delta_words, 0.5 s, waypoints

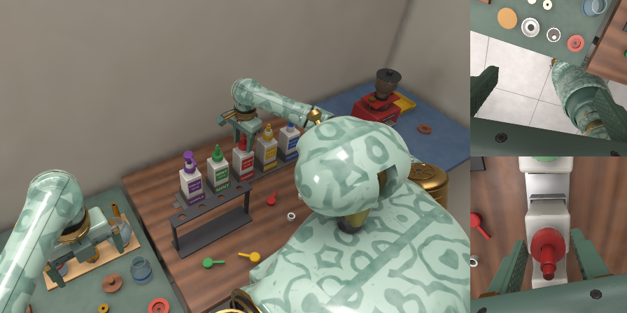R 41 831 891, -1 100 0, -69 -1 73, 50. L -273 664 361, 0 100 0, 79 0 61, 110. Base. Camera 993, 1 71 71, 100 -2 0

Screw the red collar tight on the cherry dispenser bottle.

R left 1 down 1 ccw 42 L right 0
